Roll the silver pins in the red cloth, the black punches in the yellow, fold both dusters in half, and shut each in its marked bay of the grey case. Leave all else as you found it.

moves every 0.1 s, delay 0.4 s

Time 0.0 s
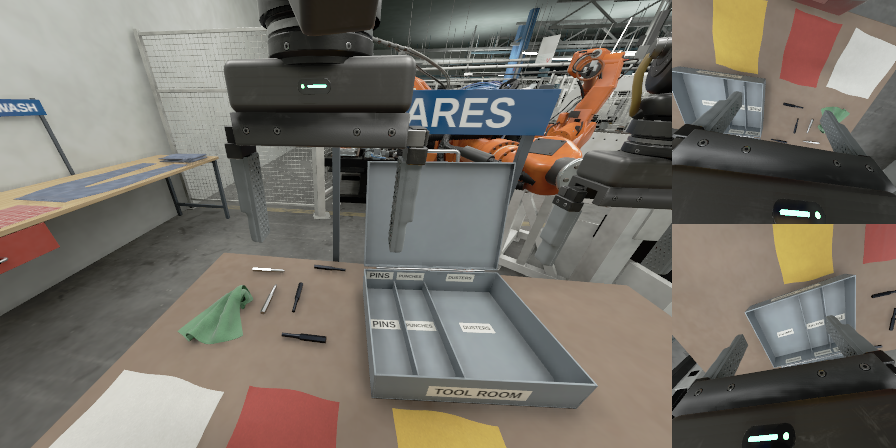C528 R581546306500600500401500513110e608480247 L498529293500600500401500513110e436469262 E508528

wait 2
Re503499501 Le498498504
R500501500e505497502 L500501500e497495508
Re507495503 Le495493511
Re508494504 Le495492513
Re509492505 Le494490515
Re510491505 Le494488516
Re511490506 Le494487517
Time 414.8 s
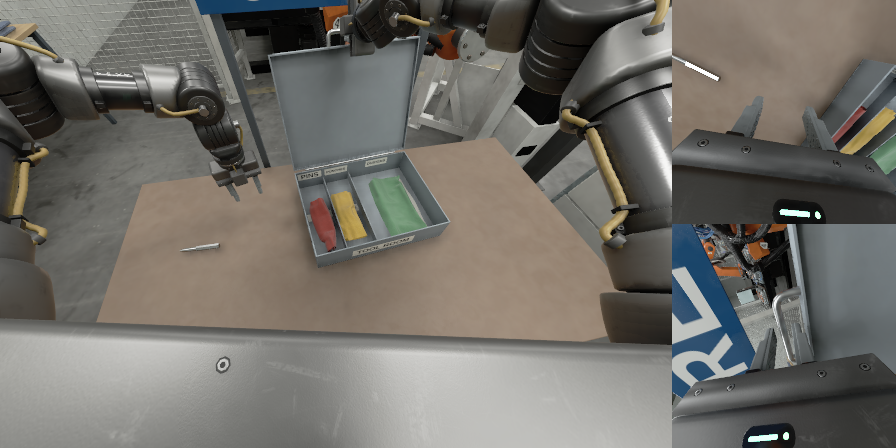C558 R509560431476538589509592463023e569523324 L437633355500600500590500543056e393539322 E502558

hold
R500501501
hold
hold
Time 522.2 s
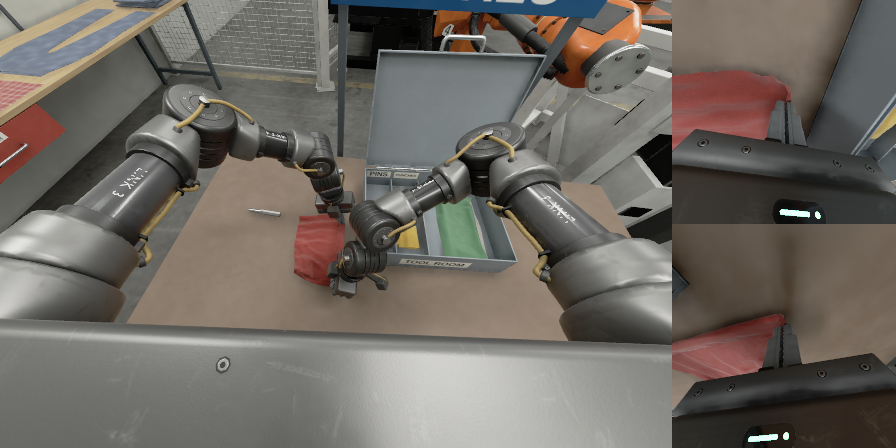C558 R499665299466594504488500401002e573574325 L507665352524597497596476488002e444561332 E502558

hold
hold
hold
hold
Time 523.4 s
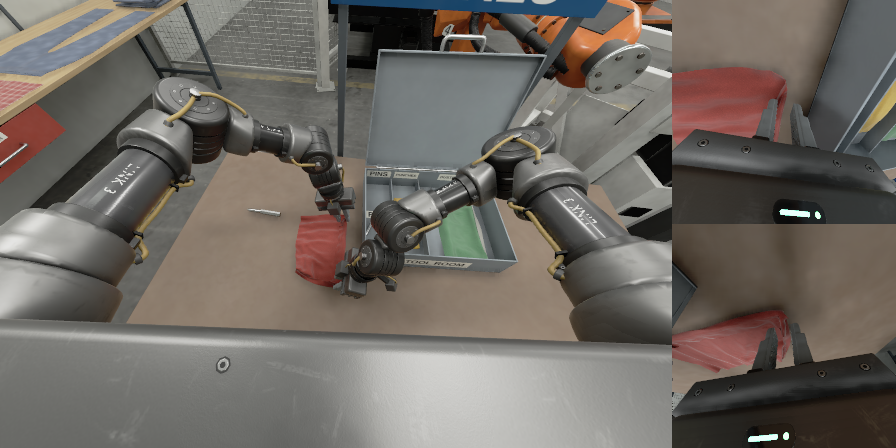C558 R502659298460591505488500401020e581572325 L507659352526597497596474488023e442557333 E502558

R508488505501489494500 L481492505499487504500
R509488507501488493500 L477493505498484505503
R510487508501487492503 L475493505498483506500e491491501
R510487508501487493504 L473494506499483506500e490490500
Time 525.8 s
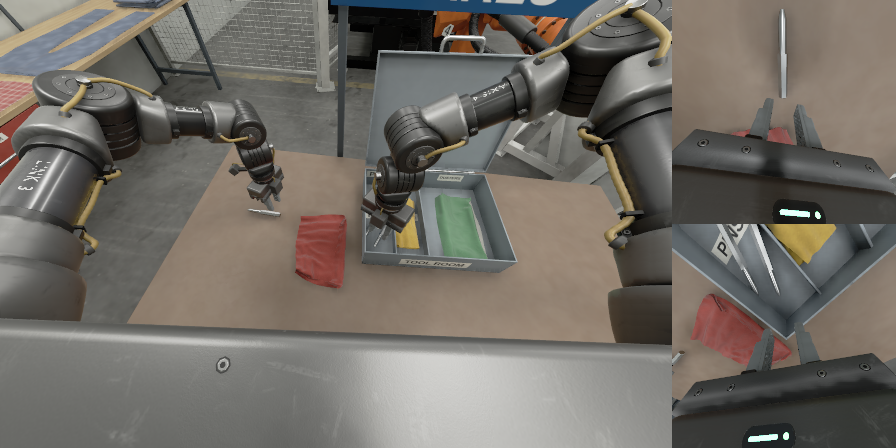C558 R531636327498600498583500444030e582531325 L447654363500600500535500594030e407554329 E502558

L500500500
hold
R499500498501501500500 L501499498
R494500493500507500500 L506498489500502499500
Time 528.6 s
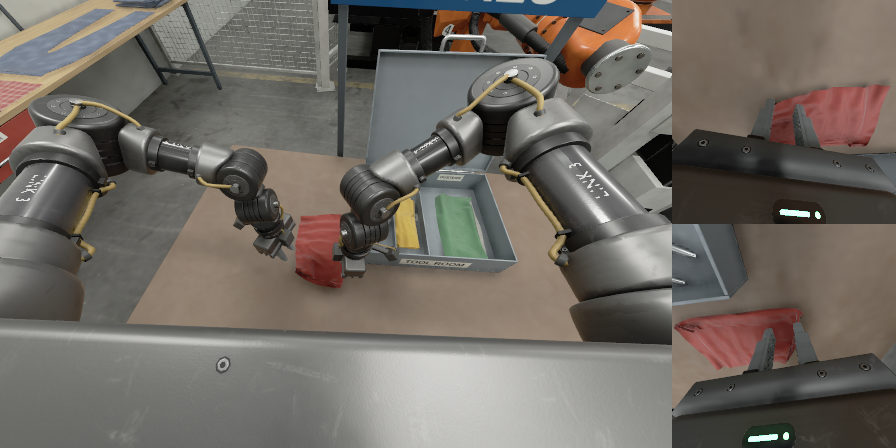C558 R505651304486599501500501400027e563553328 L467656317513599494542500591027e403562327 E502558

R487513493500509501500 L508505485499502499500
R492508495500506501500 L506502491499501499500
hold
hold
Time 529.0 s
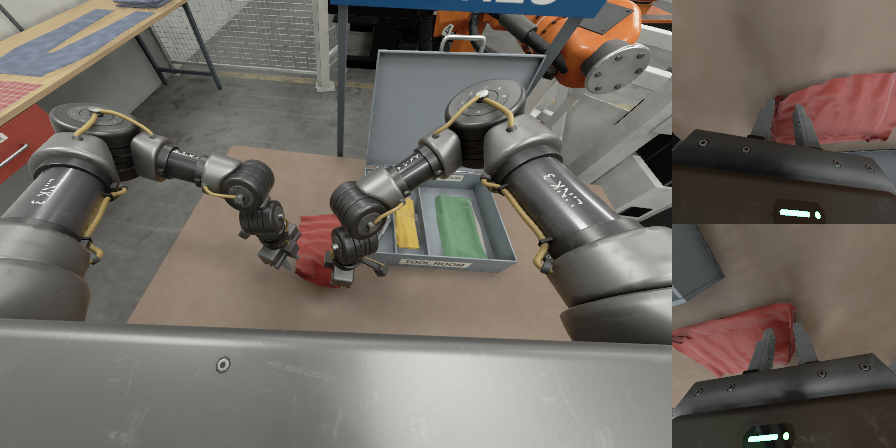C558 R500657301484599503486501401027e557559328 L470658311515599493545500589027e405565327 E502558

hold
R500502500 L500504500
R500505500 L500507500e502503500
R500506500 L500508500e502503500
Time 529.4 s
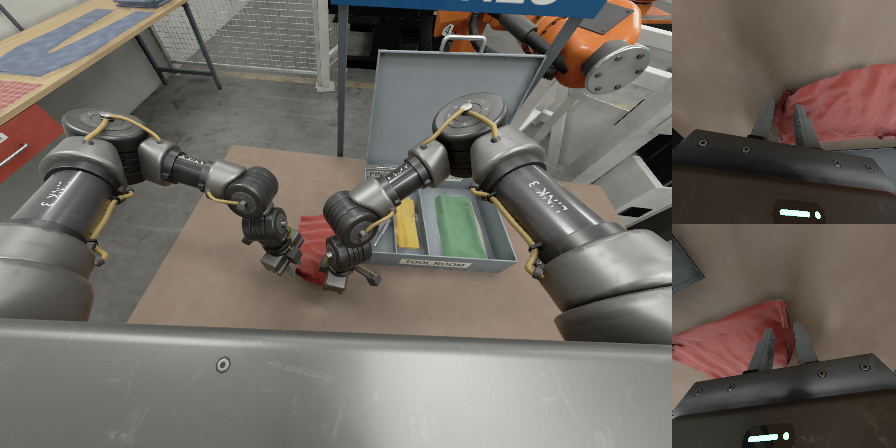C558 R498659300483598504481500402027e555561327 L472659308516598492546500589027e406566327 E502558

R500506500 L500507500
R500505500 L500507499
R500505500 L500508500
R500505500 L500508500
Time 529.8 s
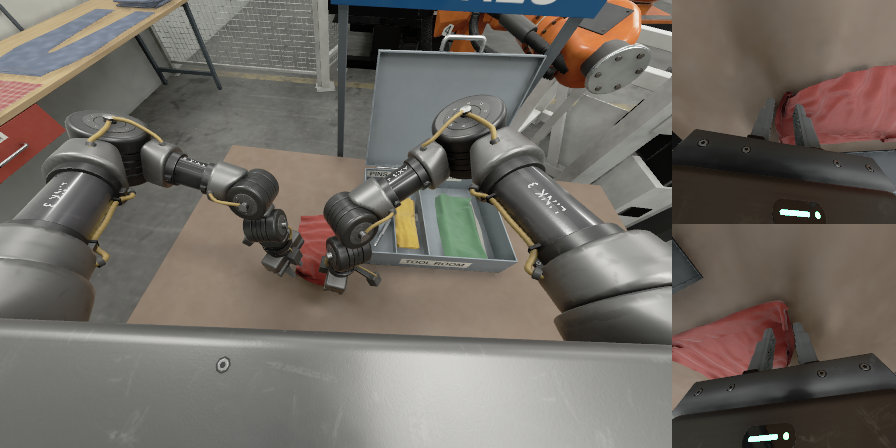C558 R498660300483598504481500402027e555563327 L472661309516598492546500589027e407567327 E502558

R500506500 L500508500
R500506499 L501508500
R501505499 L501507500
L500504500
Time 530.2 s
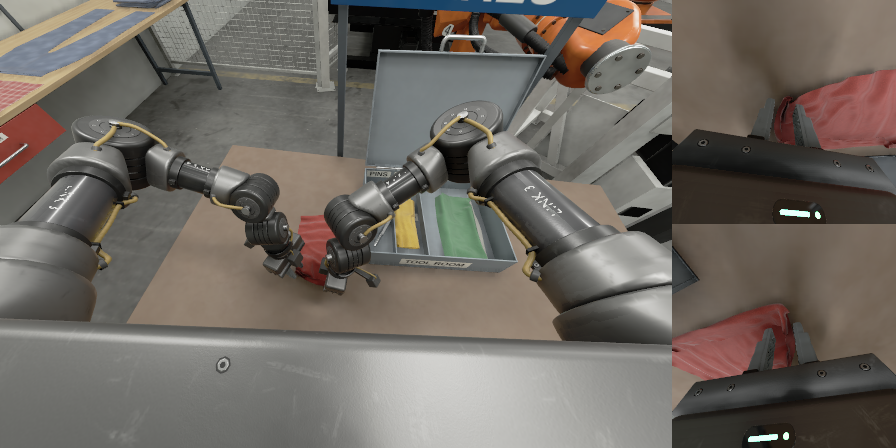C558 R498663300483598504481501402027e555565327 L472664308516598492546500589027e407570327 E502558

R500501500
hold
R500500500500500500493 L500500499500500500493
hold
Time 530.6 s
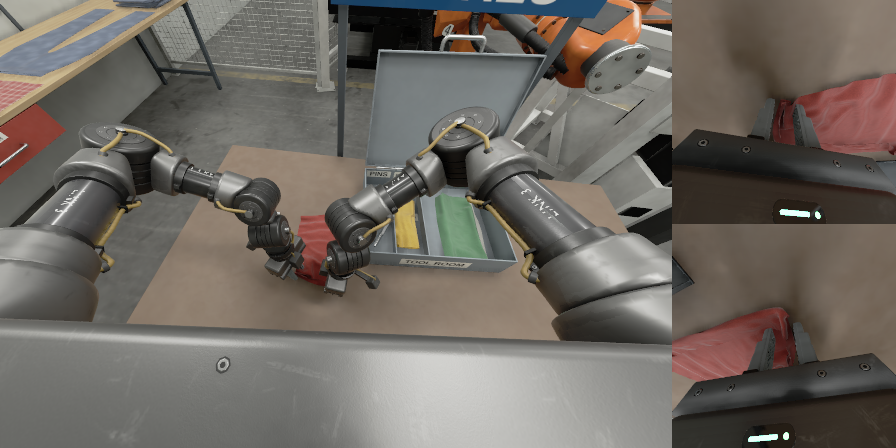C558 R498665300483598504481500402027e555567326 L472667309516598492546500589027e407572326 E502558

hold
hold
R500500500500500500494 L500500500500500500494
hold
hold
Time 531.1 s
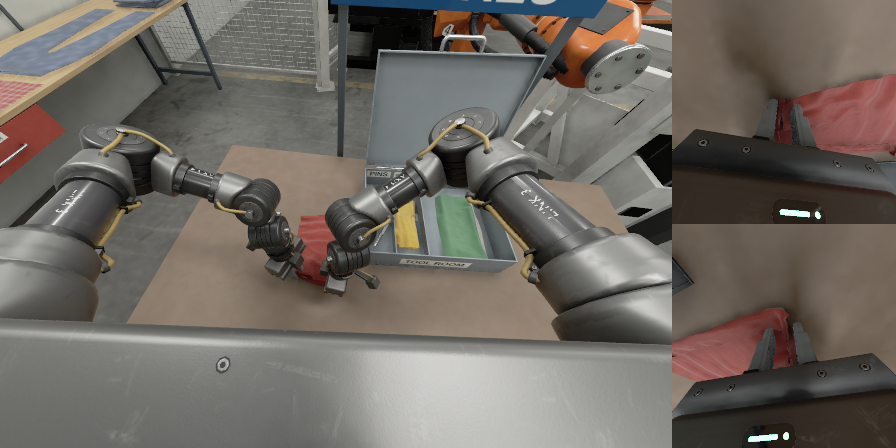C558 R498665300483598504481500402020e555567326 L472667308516598492546500589020e407572326 E502558

hold
R500500500500500500495 L500500500500500500494
hold
L500500500500500500503
hold
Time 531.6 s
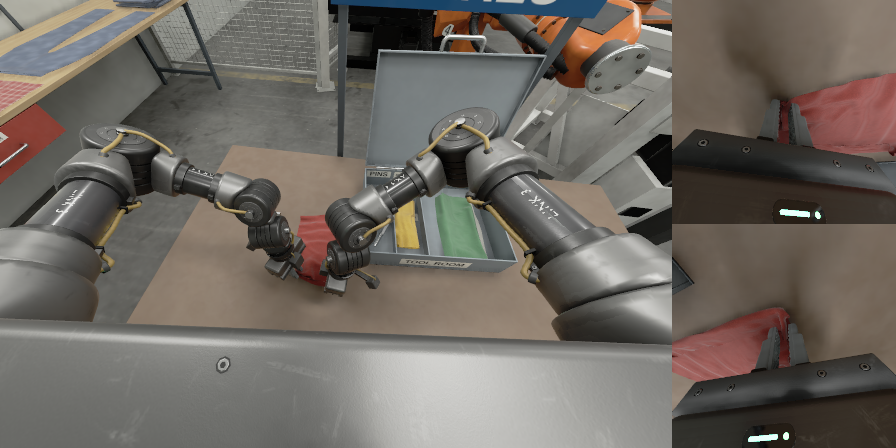C558 R498665300483598504481500402014e555567326 L472667308516598492546500589014e407572326 E502558

R500500500500500500497 L500499500500500500497
L500499500500500500497
R500500499500500500504
L500500500500500500505
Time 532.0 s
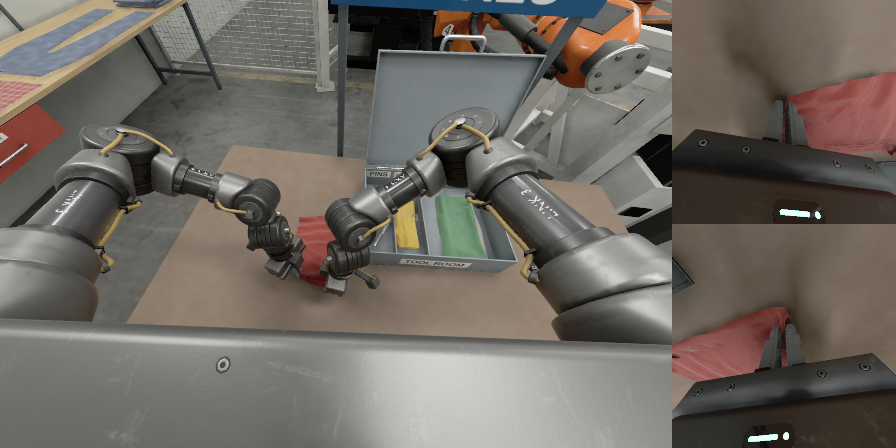C558 R498665300483598504481500402008e555567326 L472667308516598492546500589008e407572326 E502558

R500499500
R500499500500500500495 L500500500500500500495
hold
hold
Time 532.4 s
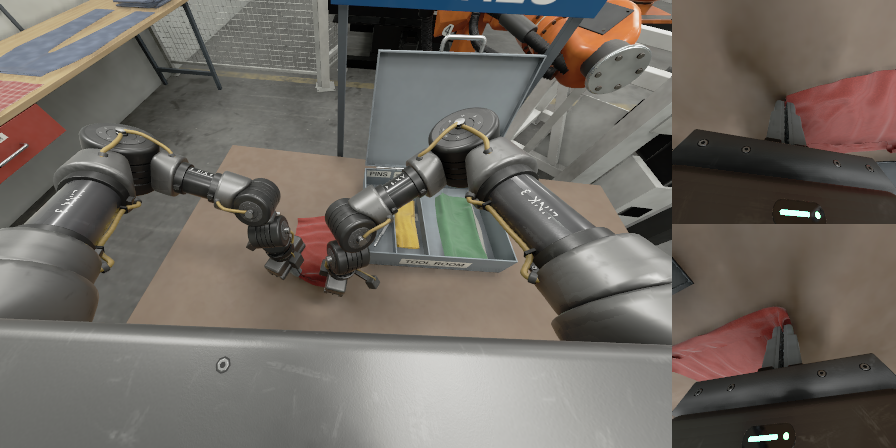C558 R498665300483599504481500402003e555567326 L472667309516598492546500589004e407572326 E502558

hold
hold
hold
hold
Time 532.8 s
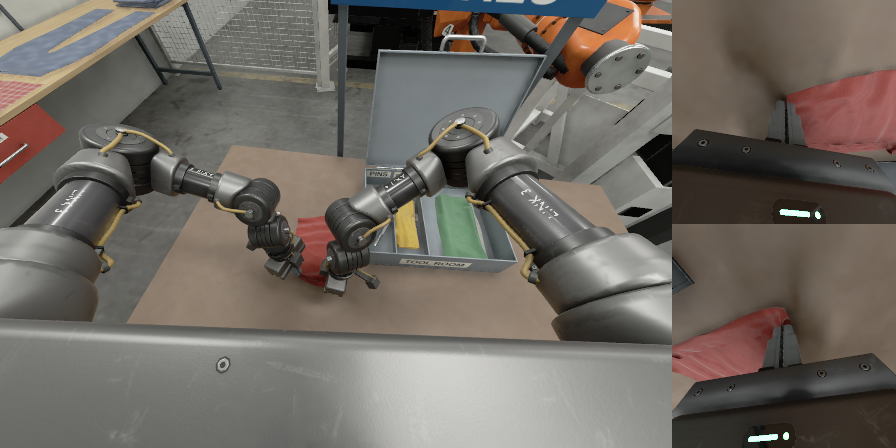C558 R498665300483599504481500402002e555567326 L472667309516598492546500589002e407572326 E502558

hold
R501494503501501503500 L498494502500498500500
R502488507501501505500 L495487505500496500500
R502485508501500506500 L494483507500496501500
R502485507501500506500 L495483507500496501500
R502486507501500506500 L495484507500496500500
R502485509501500506500e519489501 L495483508500496500500
R501483512501500505500e519486502 L495482510500496501500
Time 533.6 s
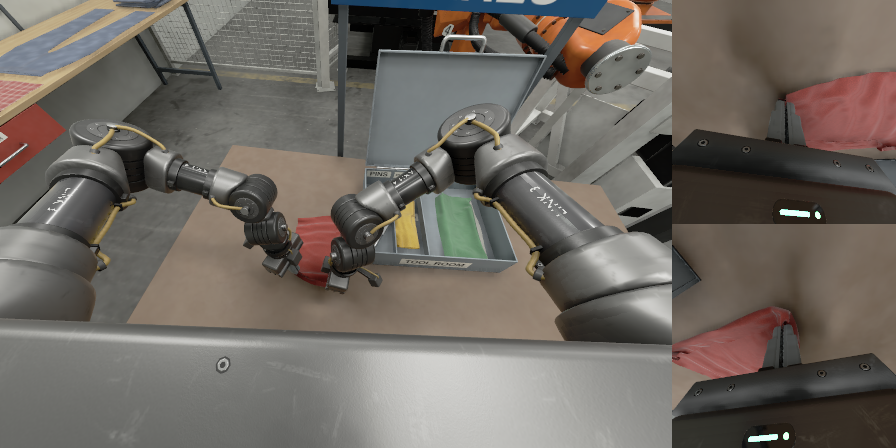C558 R498661302478597505480501402002e561565327 L470663310516599493542500591002e405569326 E502558

R501481514501499505500 L496479513500496501500
R501478516500499505500 L497477516500497501500
R501476518500499505500 L497475517501497502500
R500474519501499505500 L497474518501496502500e501473502
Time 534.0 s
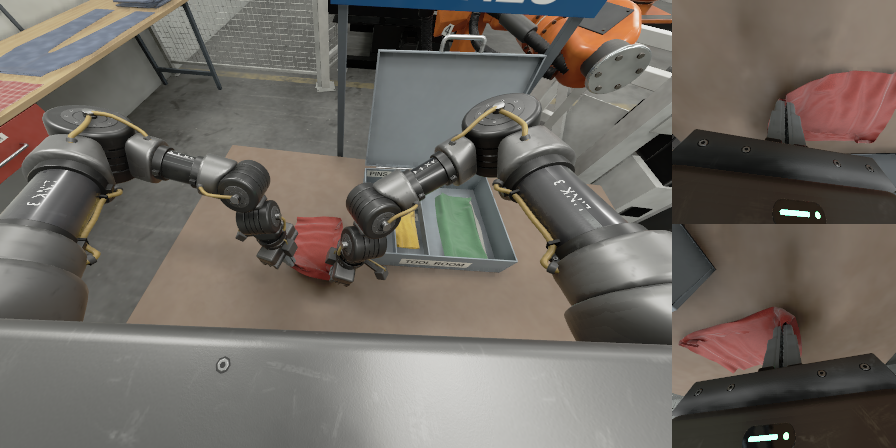C558 R499654306470595507480500402002e569560328 L468655314515599494537500593002e402563326 E502558

R501475519501499505500 L496474518500496502500
R501474520501500505500 L496473519500497502500
R501475520501500505500 L497474519501497502500
R501474520501499505500 L496474519501497503500
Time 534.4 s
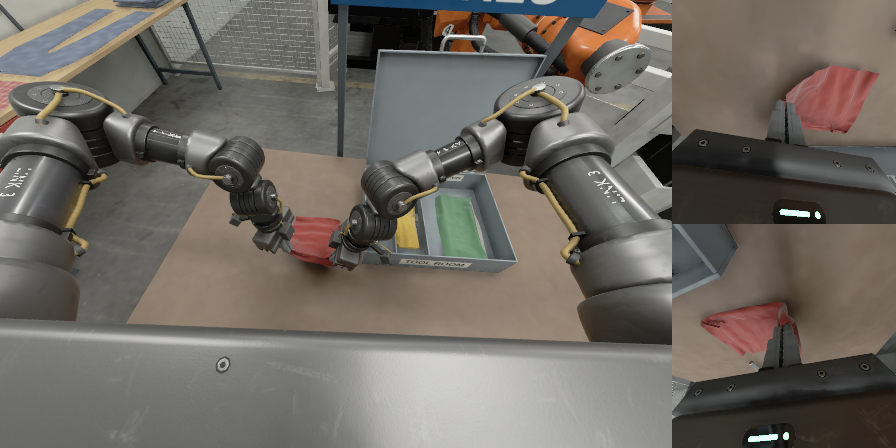C558 R499645313463593507482500402002e578554328 L467645321514599496532500595002e401553327 E502558

R501475520501499505500e517486496 L497475519501496503500
R501475520501499505500e517484495 L497474519501496502500
R501476520501499505500e516486495 L497475520500497502500
R501476521501500504500 L497475520500498502500e506477498
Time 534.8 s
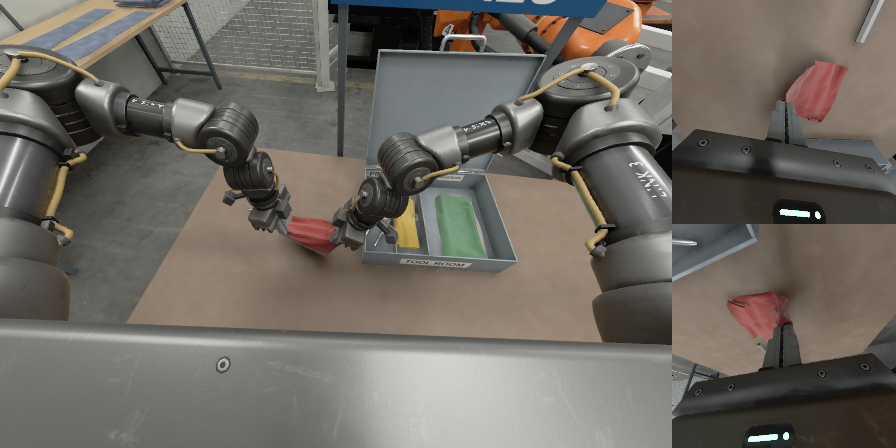C558 R500634322456590508483500402002e587548326 L465634329511599497527500596002e401543327 E502558

R501475523501500503500 L499475522501498502500e511469498
R503477523500500503500 L500477522501498503500e511472498
R503476523500500503500 L500477523501498503500e512479499
R503477523501500502500 L500477523501498503500e511482499
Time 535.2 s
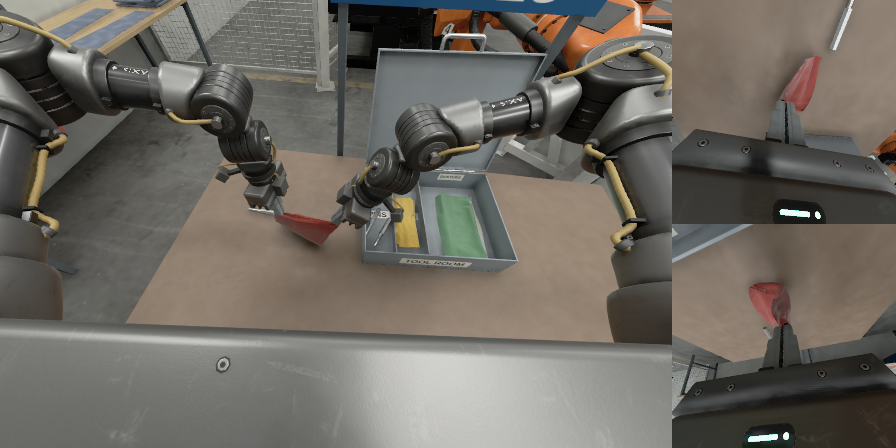C558 R500623331450586508484500401002e593542324 L464623337508600498523500597002e403534326 E502558

R503478523501500502500 L499477523501497503500e514479498
R502478523500500502500 L499478522e516476497
R502477523500500502500 L500478523501498503500e517478497
R503477523500500502500 L500477523501498503500e517483498
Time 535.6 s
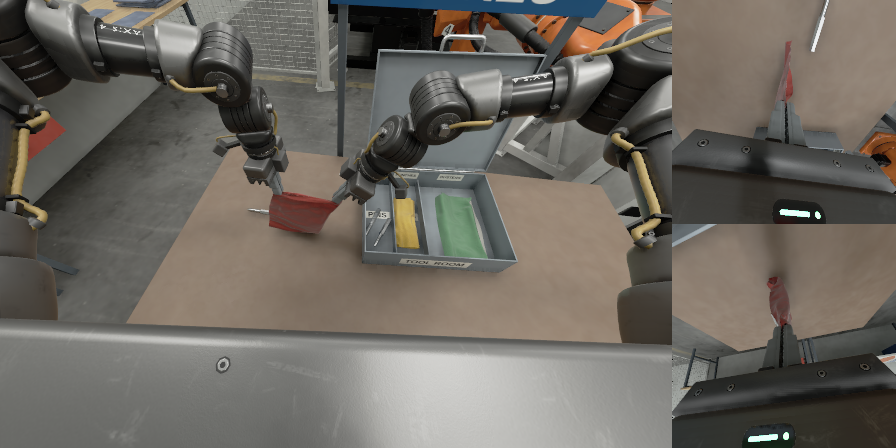C558 R501613341447584509484500401002e596536322 L464613347504600499520500598002e407524325 E502558

R503479522501500502500 L500478521501498503500e516487499
R502487514 L500487513e510492499
L499495505
R500499500500500500500
